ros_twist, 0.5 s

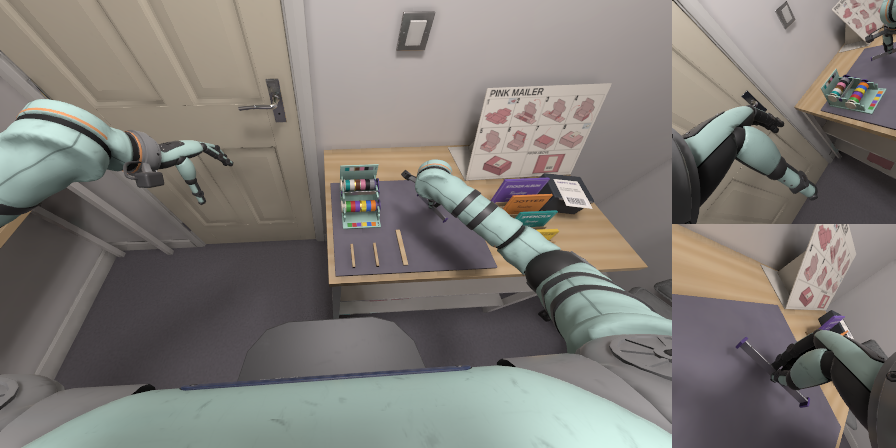R 503 -336 870, 0 0 -100, 45 -89 0, 0, tips 13 35 104, 20 45 105, 5 45 105. L 424 220 1098, 3 -19 -98, -93 36 -10, 81, tips 13 10 103, 18 -89 104, 3 -90 105. Base. Camera 93 -4 1433, 53 -3 -84, -6 -100 0

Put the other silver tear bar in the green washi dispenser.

right_twist: {linear: {x: -0.021, y: 0.174, z: 0.044}, angular: {x: 0.00, y: 0.00, z: 0.73}}
right_gripper: {position: 0.000}
right_thumb: {thumb_x: 0.000, thumb_y: 0.000, thumb_z: 0.000}
right_index: {index_x: 0.000, index_y: 0.000, index_z: 0.000}
right_middle: {middle_x: 0.000, middle_y: 0.000, middle_z: 0.000}
left_twist: {linear: {x: 0.000, y: 0.000, z: 0.000}, angular: {x: 0.00, y: 0.00, z: 0.00}}
left_gripper: {position: 0.081}
left_thumb: {thumb_x: 0.000, thumb_y: 0.000, thumb_z: 0.000}
left_index: {index_x: 0.000, index_y: 0.000, index_z: 0.000}
left_middle: {middle_x: 0.000, middle_y: 0.000, middle_z: 0.000}
cmd_vel: {linear: {x: 0.000, y: 0.000}, angular: {z: 0.000}}
